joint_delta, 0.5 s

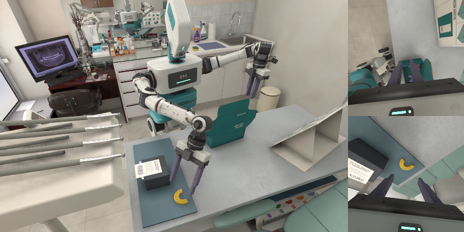R joints 101 15 -107 39 79 -90 -88, 680 -321 101, 17 -45 -87, 94 35 0, 86. L joints 122 52 -97 94 -64 104 -51, 439 269 217, -2 -9 -100, 99 -11 -1, 26. Torso joints 301. Base. Camera 1064 -528 742, -73 36 -58, 47 88 -4

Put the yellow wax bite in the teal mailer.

R453505466514506558535500 L501499500499500501499500 T499
